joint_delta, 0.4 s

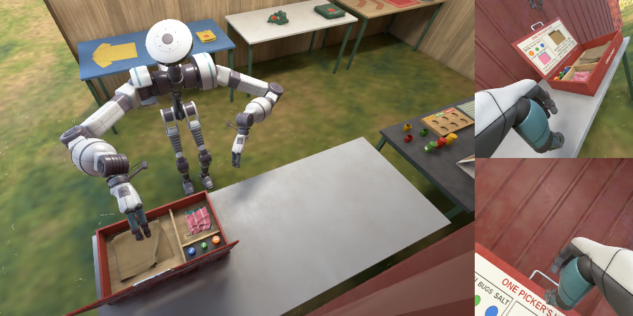R joints 117 49 -69 80 50 -46 34, 999 -337 564, 62 2 -79, 78 8 62, 39, tips 21 29 153, 30 88 155, 6 88 154. L joints 56 63 -37 134 51 -60 27, 595 182 192, 16 -10 -98, -82 53 -19, 44, tips 22 -26 153, 30 -90 155, 6 -90 155. Torso joints 470. Base. Camera 1424 -182 1369, -57 25 -78, 40 92 0

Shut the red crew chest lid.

R500430511378458526505499t500500500i500499500 L500500500500500501500500t500500500i500500500m500500500 B500500500
